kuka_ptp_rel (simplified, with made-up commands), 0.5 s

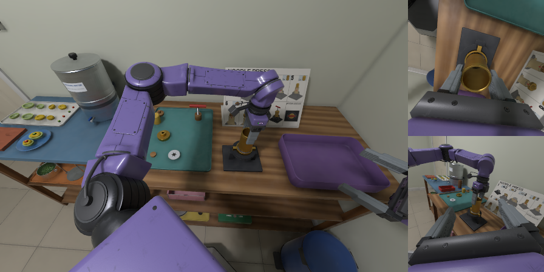R joints 138 53 32 112 53 -57 56, 481 -80 293, 6 100 -7, 94 -3 35, 94. L joints 114 44 69 95 73 106 149, 525 209 165, -3 3 -100, 70 71 0, 56. Torso joints 657. Base. Camera 108 54 611, 49 46 -74, 69 -73 0

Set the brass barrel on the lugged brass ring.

R: PTP_REL {A1 -0.02, A2 0.01, A3 -0.01, A4 -0.04, A5 0.01, A6 -0.05, A7 0.02}
L: PTP_REL {A1 -1.22, A2 0.08, A3 -0.13, A4 0.28, A5 -0.30, A6 -1.37, A7 0.91}
L: GRIP(46.9)
